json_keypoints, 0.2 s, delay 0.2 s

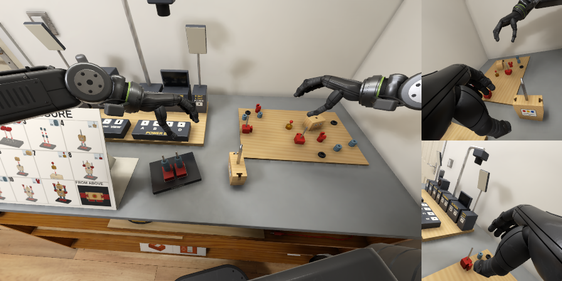R 443 -345 1081, 30 46 -84, 88 22 43, 50, tips 12 8 104, 17 70 105, 3 70 105, -11 71 102, -23 73 92. L 442 -20 1063, -25 -40 -88, -42 86 -27, 53, tips 13 -6 104, 18 -72 105, 4 -72 105, -10 -73 102, -23 -74 91. Base. Head -12 48. Camera 130 -18 1351, 65 -14 -74, -21 -98 0
{"right": {"points": [407.1, -399.3, 1181.9, 412.5, -352.3, 1066.3, 473.5, -337.1, 1096.2], "thumb": [12.4, 8.2, 104.3], "index": [17.4, 70.5, 105.5], "middle": [3.0, 70.4, 105.3], "ring": [-11.0, 71.3, 102.1], "little": [-23.5, 72.6, 92.2]}, "left": {"points": [472.4, 27.6, 1168.8, 426.8, 11.6, 1053.0, 458.0, -51.9, 1072.8], "thumb": [13.1, -6.1, 104.3], "index": [17.8, -71.9, 105.5], "middle": [3.5, -72.4, 105.3], "ring": [-10.4, -73.0, 102.3], "little": [-23.1, -73.8, 91.3]}, "base": [0.0, 0.0, 0.000], "head": [-0.217, 0.837]}

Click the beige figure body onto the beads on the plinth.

{"right": {"points": [389.8, -441.0, 1197.0, 424.4, -401.6, 1083.6, 483.0, -406.3, 1121.4], "thumb": [12.4, 8.1, 104.6], "index": [17.2, 70.5, 105.5], "middle": [2.9, 70.9, 105.3], "ring": [-11.0, 71.9, 102.1], "little": [-23.5, 72.7, 92.1]}, "left": {"points": [484.1, -90.6, 1139.6, 432.3, -76.4, 1026.2, 442.5, -148.3, 1036.2], "thumb": [13.1, -5.8, 104.7], "index": [17.7, -71.8, 105.5], "middle": [2.7, -72.0, 105.3], "ring": [-10.4, -73.1, 102.2], "little": [-23.1, -74.4, 91.7]}, "base": [-0.1, -0.1, -0.001]}
